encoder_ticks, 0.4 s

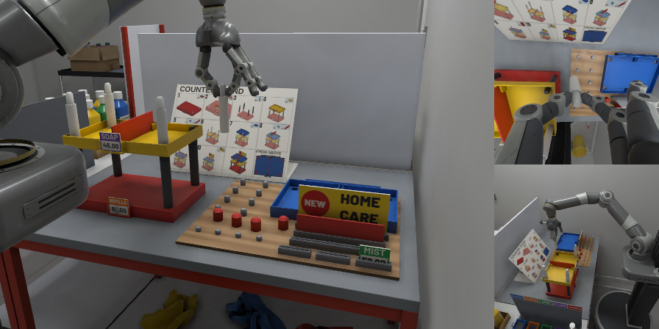R joints 42 56 67 74 -85 99 82, 705 -99 304, 1 -8 -100, -1 -100 8, 11, tips 0 -19 175, 30 102 174, 0 16 177, -30 97 176. Torso joints 823. Base. Camera -369 -525 491, 90 30 -33, 31 -95 -1
2529,2680,2814,2893,1077,3177,2984,11,0,-19,175,30,102,174,0,16,177,-30,97,176,823,0,0,2048

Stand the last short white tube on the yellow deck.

2520,2623,2867,2955,1095,3218,3047,0,0,-7,171,30,108,169,0,-3,169,-30,95,177,823,0,0,2048
